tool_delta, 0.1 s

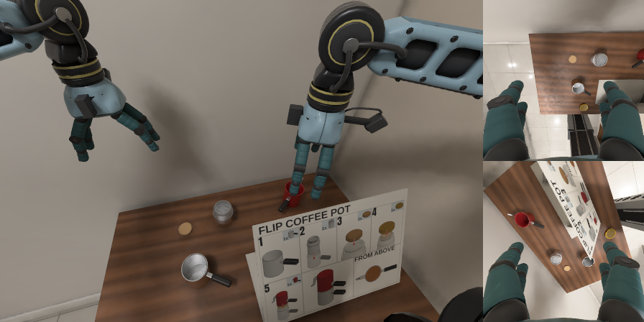R 129 275 277, 0 100 0, -26 0 -97, 112, tips 19 -66 131, 19 66 131, -19 66 131, -19 -66 131. L -251 255 317, 0 100 0, 97 0 23, 112, tips 19 66 131, 19 -66 131, -19 -66 131, -19 66 131. Base. Camera 663, 0 69 73, 100 0 0

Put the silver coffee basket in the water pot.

R489497513500500500498t500506500i500494500m500494500r500506500 L501500500 B500500500
